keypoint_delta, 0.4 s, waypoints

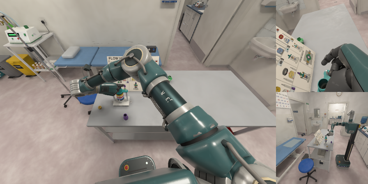R -137 440 414, 21 61 76, 96 0 -26, 41, tips 15 8 124, 15 85 125, 6 44 74, -10 41 66, -22 39 59. Base. Head -10 52. Camera 1516, 0 78 62, 100 0 0

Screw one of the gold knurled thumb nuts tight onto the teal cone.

R499501501503499498495499501t500500500i500500500m500500499r500500499l500500500 B518547499
